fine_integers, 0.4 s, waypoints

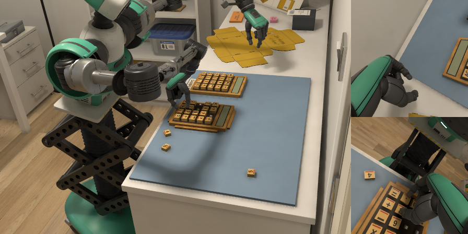R 356 -14 64, 23 -9 -97, -97 1 -23, 16, tips 15 25 124, 15 68 125, 6 45 71, -10 40 64, -21 39 57. L 556 384 144, -1 0 -100, -82 57 1, 15, tips 15 -26 124, 15 -68 126, 6 -43 74, -10 -41 65, -21 -39 60. Base. Camera 803 -1206 844, -31 78 -55, 95 31 -9
35639,-1422,6399,-21141,21644,-3444,1611,1499,2525,12448,1532,6806,12545,644,4466,7057,-963,4021,6417,-2142,3916,5657,55643,38394,14429,14471,-27770,-133,1508,1467,-2576,12441,1496,-6830,12565,610,-4337,7416,-957,-4068,6546,-2119,-3891,5971,0,0,0

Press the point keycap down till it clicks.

36890,-1461,5974,-21196,21295,-1768,1536,1486,2595,12444,1515,6900,12513,641,4468,7154,-973,4020,6474,-2153,3916,5930,55630,38322,14451,14590,-27729,-177,1484,1483,-2584,12442,1466,-6854,12531,601,-4348,7426,-959,-4076,6500,-2189,-3985,5888,-35,-14,6
